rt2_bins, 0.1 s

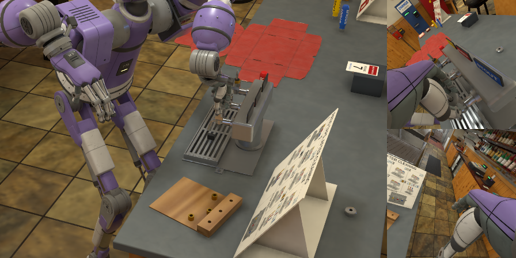R 523 -453 424, 12 7 -99, 98 12 12, 96, tips 15 -12 123, 21 106 124, 4 106 125, -13 107 122. L 443 56 181, 1 1 -100, 37 -93 0, 27, tips 15 -23 125, 24 -63 126, 6 -65 126, -10 -41 66. Base. Camera 1568 -1140 1212, -60 57 -56, 67 74 4

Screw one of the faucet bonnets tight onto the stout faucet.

0 128 128 128 128 128 128 0 128 128 128 128 128 128 128 128 128 128 128 128 129 128 128 129 130 87 230 128 127 128 128 129 128 128 128 128 128 128 128 128 128 128
